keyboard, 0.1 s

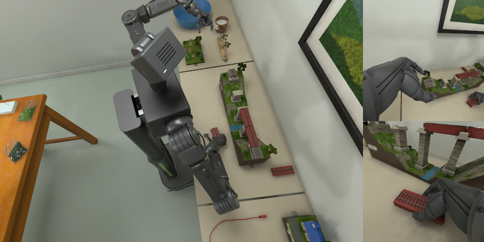R 124 1097 409, -17 84 52, 95 0 31, 27, tips 13 11 105, 13 63 106, 5 37 62, -8 34 55, -18 32 50. L 65 682 881, 12 71 -70, -99 0 -17, 37, tips 12 -6 105, 12 -73 106, 6 -36 62, -9 -33 55, -18 -33 50. Base. Camera 1115, -9 90 43, 100 10 0

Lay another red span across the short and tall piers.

R> x16 thumb 0 7 -1 index 1 -7 -1 middle 0 0 -2
